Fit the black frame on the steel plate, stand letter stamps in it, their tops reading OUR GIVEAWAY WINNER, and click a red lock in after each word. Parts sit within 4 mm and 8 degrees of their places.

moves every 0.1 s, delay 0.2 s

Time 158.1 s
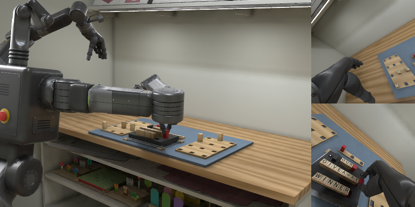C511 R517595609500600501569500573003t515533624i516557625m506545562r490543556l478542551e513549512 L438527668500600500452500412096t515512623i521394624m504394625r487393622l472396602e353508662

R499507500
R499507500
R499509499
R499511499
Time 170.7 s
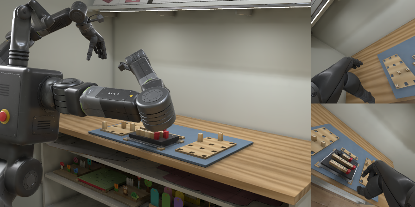C511 R504571586500600502569498573017t515524624i515570626m506544574r490540566l478539559e504548494 L438527668500600500452500412096t515512623i521394624m504394625r487393622l472396602e354508662

done
